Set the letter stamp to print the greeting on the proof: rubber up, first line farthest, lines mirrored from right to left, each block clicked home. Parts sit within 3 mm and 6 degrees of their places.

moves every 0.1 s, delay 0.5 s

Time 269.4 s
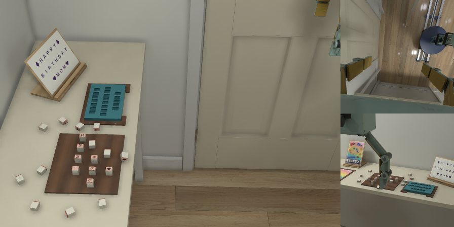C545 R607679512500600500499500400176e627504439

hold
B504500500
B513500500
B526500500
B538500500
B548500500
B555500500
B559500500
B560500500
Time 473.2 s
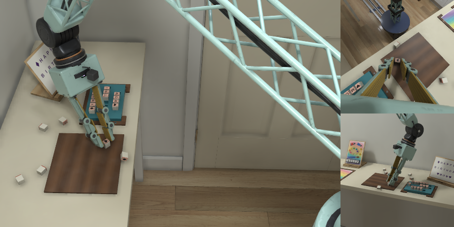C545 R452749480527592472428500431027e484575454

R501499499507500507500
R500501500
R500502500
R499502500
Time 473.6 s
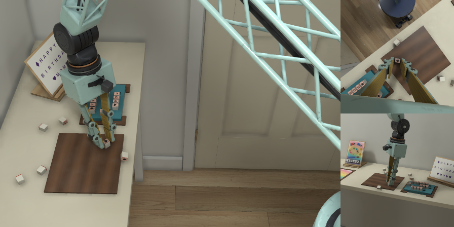C545 R452749479510599489428500431027e488563449

hold
hold
hold
R500500500500500500482
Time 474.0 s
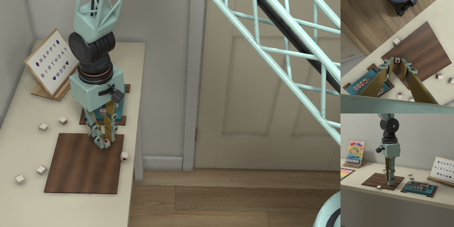C545 R453748479499600500428500431027e490557447

hold
hold
hold
hold
hold
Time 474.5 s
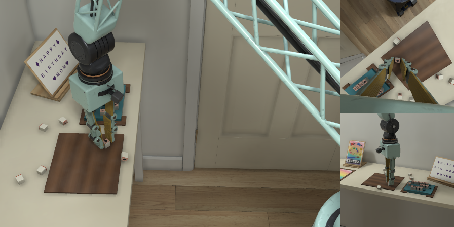C545 R453749479500600500428500431027e490557447

R500497500
R500491500
R501484505500502500500
R501479513500505500500
R502481525500510500500
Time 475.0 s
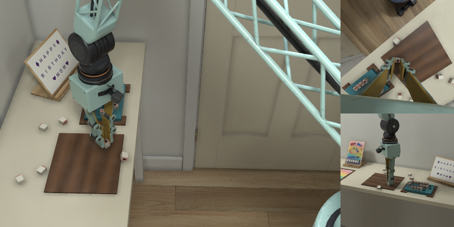C545 R453749479500600500428500431017e490557447

R503491537499515500500
R504500545499517500500
R504502547500518500500
R504500547502518500500
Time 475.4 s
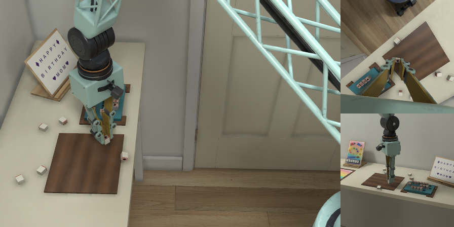C545 R453743481500600501426500433017e493553446

R504500547502518500500
R504501547502518500500
R503500546502518500500
R504500546502518500500
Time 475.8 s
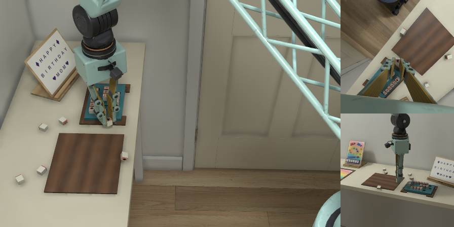C545 R454740499500600498412499453017e499556455

R504501546502518501500
R503502539502515501500
R502504525502509501500
R501506512502505500500
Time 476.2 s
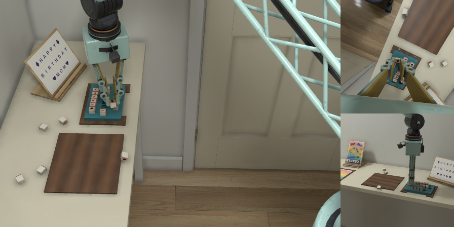C545 R456740519501600498402500479017e503563464

R500508504
R500509500
R500507499
R500505500
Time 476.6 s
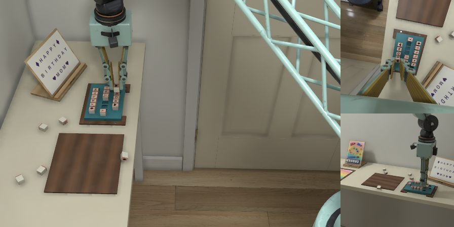C545 R457741534500600498400500499017e506569471

hold
R500502500
hold
hold
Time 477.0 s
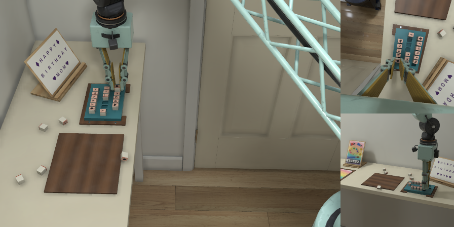C545 R458744536500600500400500502017e506572473

hold
hold
R499501500
R500503499
